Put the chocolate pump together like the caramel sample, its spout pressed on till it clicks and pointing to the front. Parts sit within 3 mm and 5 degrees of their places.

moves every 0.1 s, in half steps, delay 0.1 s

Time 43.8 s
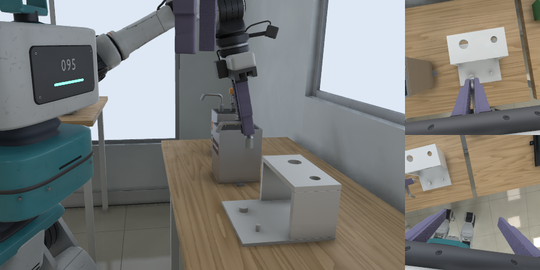C515 R498505377500600500480500402128e435452340 L526549448521598502515499401009e486479517

L484484597501500504500e453516578
L483490599501500504500e451526576
L483496601501498504500e450534571
L483500601501498504500e447540569
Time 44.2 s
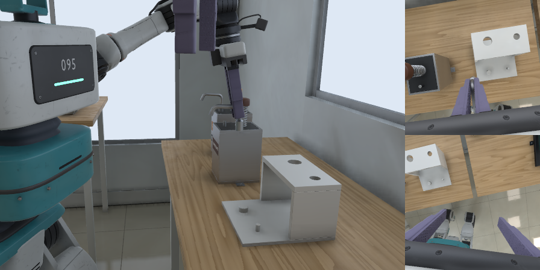C515 R498505377500600500480500402128e435452340 L522545469518598502515499401009e475484535

L484500597e446542562
L484502595e448546554
L487502583e454542543
L490502565
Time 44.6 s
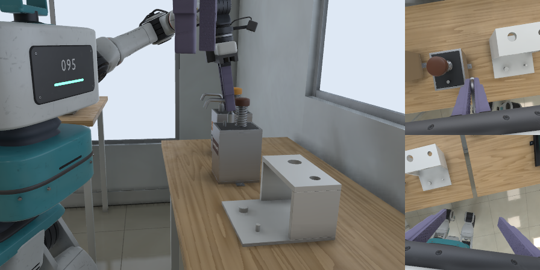C515 R498505377500600500480500402128e435452340 L519546491517599502516499401009e464493549

L495500542
L497500522
L500500510
hold
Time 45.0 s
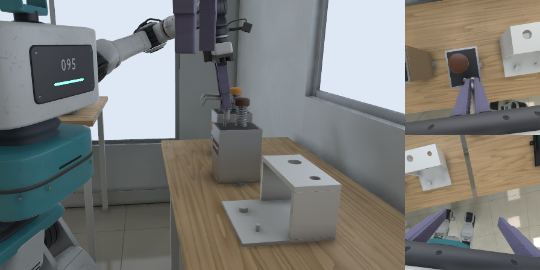C515 R498505377500600500480500402128e435452340 L517546501516599502516500401009e458499554

hold
hold
L498500512
L495502523
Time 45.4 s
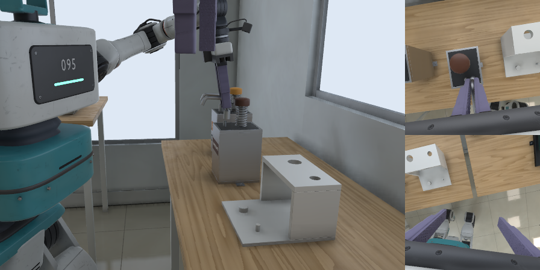C515 R498505377500600500480500402128e435452340 L517546502516599503516500401009e458499554

L495508525
L496516520
L498520512
L499520504
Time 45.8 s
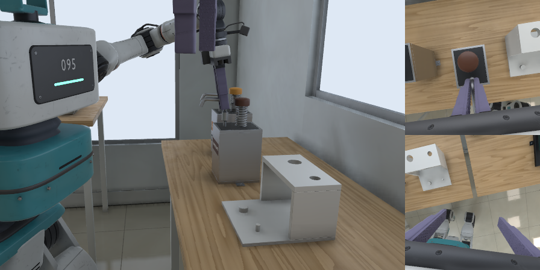C515 R498505377500600500480500402128e435452340 L516548507516599502516500401009e455503556

L500518500
L500518498
L500518500
L500518500
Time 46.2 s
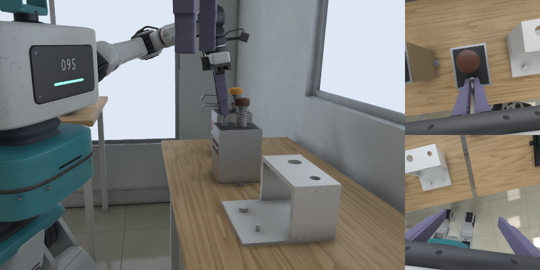C515 R498505377500600500480500402128e435452340 L516552507516599503516500401009e454505557

L500524500
L500530500
L500532502
hold
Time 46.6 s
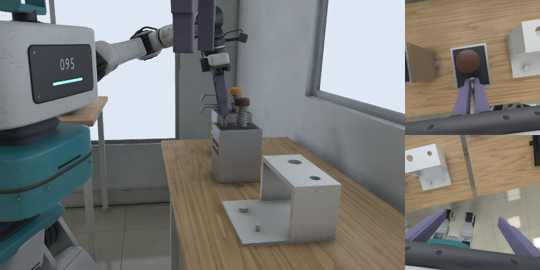C515 R498505377500600500480500402128e435452340 L517553507518598503516500401010e454505557

hold
L500520500
L500510500
L500500500
L500492500
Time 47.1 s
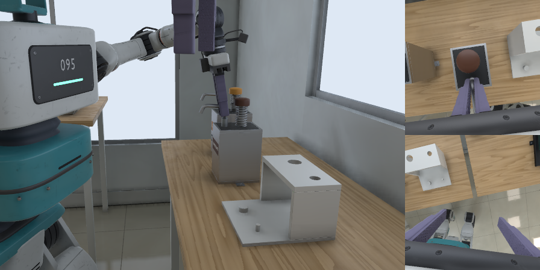C515 R498505377500600500480500402128e435452340 L517553507518598503516500401009e454506557

hold
L500494500
hold
hold
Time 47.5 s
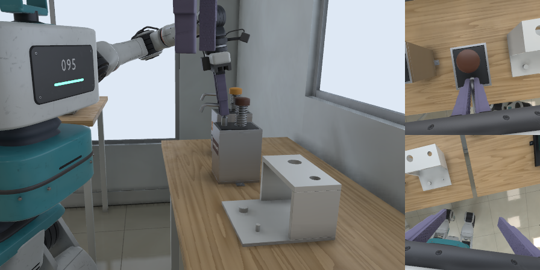C515 R498505377500600500480500402128e435452340 L516552507516599503516500401009e455505557

hold
L500500500
L500504500
L500504500
hold
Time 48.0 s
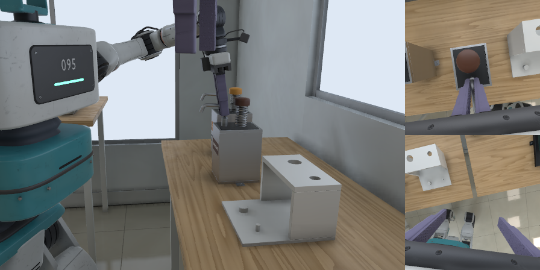C515 R498505377500600500480500402128e435452340 L517553507516599503516500401009e454505557

hold
L500502498500500502540
hold
hold
hold
